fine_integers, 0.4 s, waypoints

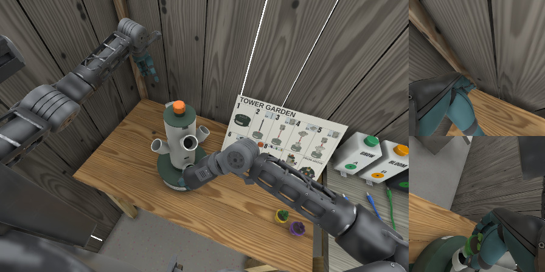R 351 -130 208, 47 33 -82, -73 67 -15, 40, tips 15 14 124, 24 69 125, 7 70 125, -10 42 56. L 757 153 258, -11 -33 -94, -73 -62 30, 96, tips 16 17 120, 21 -108 123, 4 -112 123, -12 -112 119. Base. Camera 82 -192 779, 60 8 -79, 20 -98 5
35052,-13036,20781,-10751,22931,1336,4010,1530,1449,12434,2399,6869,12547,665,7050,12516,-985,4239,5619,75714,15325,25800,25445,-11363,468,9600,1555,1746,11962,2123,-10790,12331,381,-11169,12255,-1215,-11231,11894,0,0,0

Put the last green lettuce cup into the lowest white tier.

36389,-12484,19252,-10769,23022,1381,2564,1631,3015,12153,2261,6188,12361,565,6150,12216,-985,4339,5519,75720,15336,25816,25446,-11363,469,9600,1593,1831,11962,2161,-11219,12075,388,-11230,12268,-1210,-11267,11886,28,63,6
